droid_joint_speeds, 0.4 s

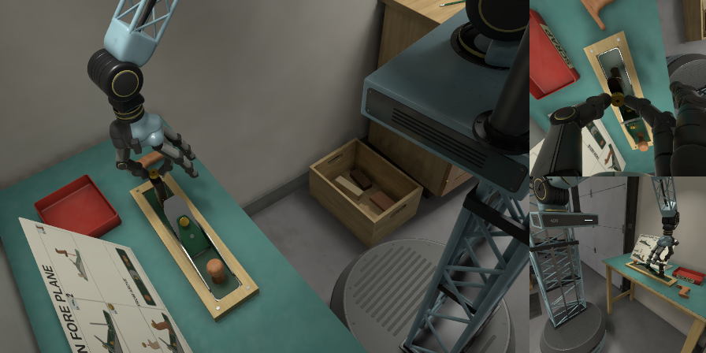R joints -17 66 43 94 -60 46 -151, 558 510 165, 1 1 -100, -52 -85 -1, 19, tips 0 -23 175, 30 94 176, 0 20 178, -30 95 176. Torso joints 730. Base. Camera -190 749 923, 53 -41 -75, -68 -73 -8

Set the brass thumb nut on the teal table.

[0.02, -0.03, 0.00, 0.02, 0.02, 0.00, 0.05, 0.97, 0.000, 0.000, 0.000, 0.000, 0.000, 0.000, 0.000, 0.000, 0.000, 0.000, 0.000, 0.000, 0.000, 0.000, 0.000, 0.000]
